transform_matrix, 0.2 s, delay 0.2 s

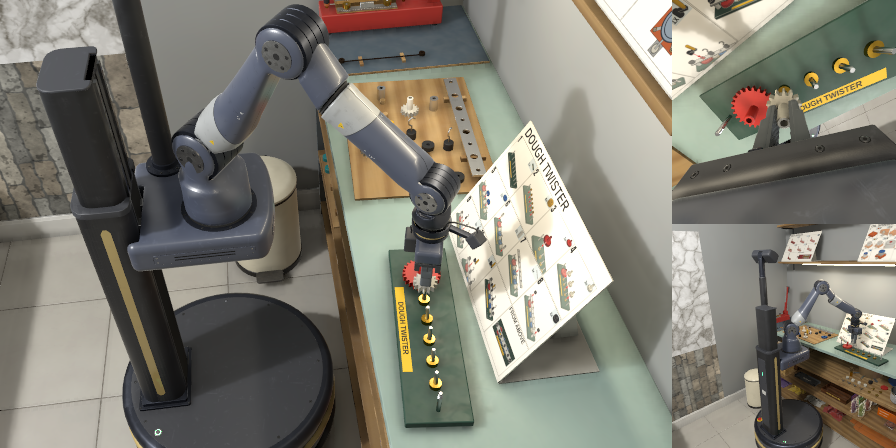R 453 -289 99, 0 1 -100, -27 -96 -1, 15. Base. Camera 192 -1176 1162, 7 70 -71, 99 -12 -2
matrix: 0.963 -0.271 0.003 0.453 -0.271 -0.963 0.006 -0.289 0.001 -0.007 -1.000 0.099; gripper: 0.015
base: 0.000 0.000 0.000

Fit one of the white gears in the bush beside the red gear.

matrix: 0.963 -0.271 0.004 0.454 -0.271 -0.963 -0.006 -0.289 0.005 0.005 -1.000 0.095; gripper: 0.010
